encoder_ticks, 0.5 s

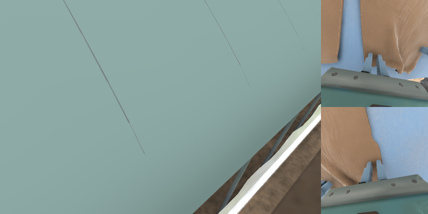R joints 93 60 -95 119 91 -84 59, 395 -229 18, 1 5 -100, -1 -100 -5, 14. L joints 101 18 -104 113 95 -61 93, 353 -44 20, 1 -27 -96, -1 -96 27, 14. Torso joints 262. Base. Camera 1344 -1074 1065, -57 49 -66, 64 77 2
3103,2729,963,3403,3084,1094,2724,14,3200,2248,862,3330,3124,1359,3106,14,262,0,0,2048

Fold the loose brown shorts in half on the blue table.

3093,2730,960,3385,3076,1099,2692,14,3193,2247,857,3327,3116,1363,3105,14,261,0,0,2048
